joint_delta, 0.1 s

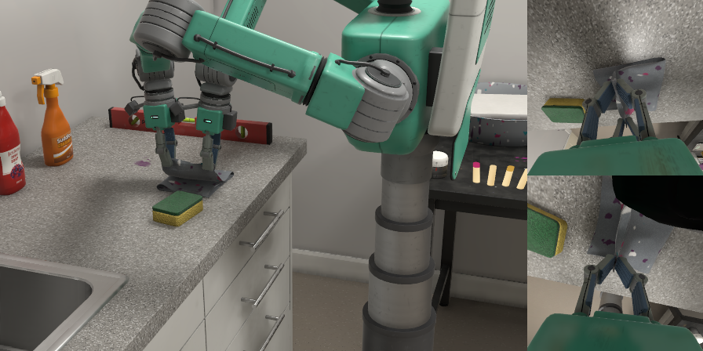R joints 126 -11 51 98 -57 -44 84, 417 74 968, 11 5 -99, 4 -100 -5, 4. L joints 113 9 54 86 -58 -68 -117, 512 78 966, -10 5 -99, 3 -100 -5, 3. Torso joints 354. Base. Camera -242 1584 1628, 31 -87 -39, -94 -33 -2

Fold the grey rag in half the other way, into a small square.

R499489496494502503513499 L498503498505494507495497
